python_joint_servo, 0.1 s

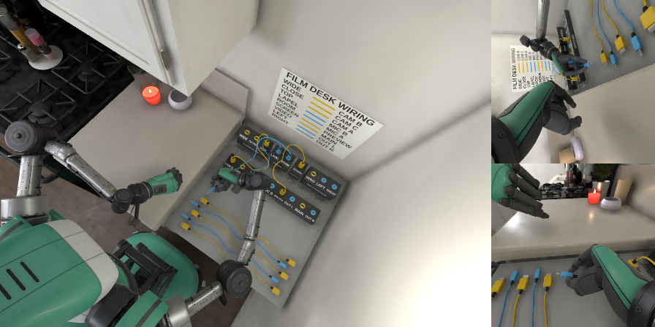R joints 79 31 -52 64 111 -93 -25, 549 -103 47, -55 24 -80, 37 93 2, 1, tips 16 36 123, 17 58 125, 7 46 62, -10 43 56, -22 42 51. L joints 125 38 -98 134 50 -79 30, 479 37 134, 62 41 -68, -54 84 1, 10, tips 15 -30 124, 15 -65 125, 7 -44 74, -10 -40 66, -21 -39 59. Torso joints 171. Base. Camera 352 -287 1028, 34 13 -93, 56 -82 8
right.servo_j([1.385, 0.541, -0.900, 1.117, 1.940, -1.623, -0.445])
right.gripper.move(0.001)
right.move_thumb(0.016, 0.036, 0.123)
right.move_index(0.017, 0.058, 0.125)
right.move_middle(0.007, 0.046, 0.062)
right.move_ring(-0.010, 0.043, 0.056)
right.move_little(-0.022, 0.042, 0.051)
left.servo_j([2.185, 0.663, -1.702, 2.340, 0.867, -1.374, 0.521])
left.gripper.move(0.010)
left.move_thumb(0.015, -0.030, 0.124)
left.move_index(0.015, -0.065, 0.125)
left.move_middle(0.007, -0.044, 0.074)
left.move_ring(-0.010, -0.040, 0.066)
left.move_little(-0.021, -0.039, 0.059)
torso.move(0.171)
base.move(0.000, 0.000, 0.000)

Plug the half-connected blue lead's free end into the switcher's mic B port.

right.servo_j([1.437, 0.582, -0.894, 1.170, 1.901, -1.614, -0.514])
right.gripper.move(0.000)
right.move_thumb(0.017, 0.048, 0.119)
right.move_index(0.018, 0.047, 0.121)
right.move_ring(-0.010, 0.042, 0.056)
right.move_little(-0.021, 0.041, 0.051)
left.servo_j([2.187, 0.663, -1.701, 2.340, 0.869, -1.375, 0.521])
left.move_middle(0.006, -0.044, 0.074)
left.move_ring(-0.010, -0.041, 0.065)
base.move(0.000, 0.000, 0.001)
